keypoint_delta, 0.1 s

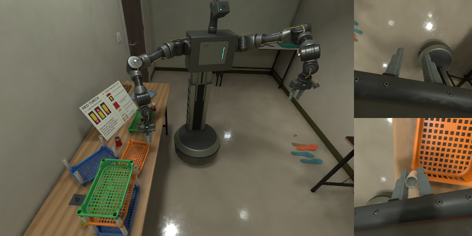R -185 864 783, 6 94 -34, -99 0 -16, 18. L 755 607 923, 1 100 0, -100 1 -4, 36. Base. Camera 943, 1 65 76, 100 -1 0

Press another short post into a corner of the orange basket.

R500512500482500497518500502 L500500499 B500500500
